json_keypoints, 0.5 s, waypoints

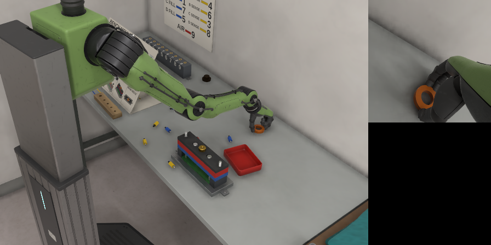R 672 -288 15, -1 1 -100, 95 -30 -1, 43, tips 15 18 124, 24 77 125, 6 76 125, -10 41 58. Base. Camera -576 -999 1085, 59 54 -60, 68 -73 2
{"arm": {"points": [672.4, -288.4, 135.4, 641.6, -278.1, 15.6, 701.6, -297.3, 15.1], "thumb": [14.9, 18.3, 124.2], "index": [24.0, 76.6, 125.3], "middle": [6.0, 76.1, 125.0], "ring": [-9.9, 41.0, 58.5]}, "base": [0.0, 0.0, 0.000]}

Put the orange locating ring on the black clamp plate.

{"arm": {"points": [673.0, -287.9, 147.6, 649.7, -280.3, 27.7, 695.7, -295.6, 27.6], "thumb": [16.1, 37.5, 120.2], "index": [22.6, 64.6, 123.4], "middle": [6.3, 66.2, 122.9], "ring": [-9.9, 41.8, 57.0]}, "base": [0.1, 0.0, -0.001]}
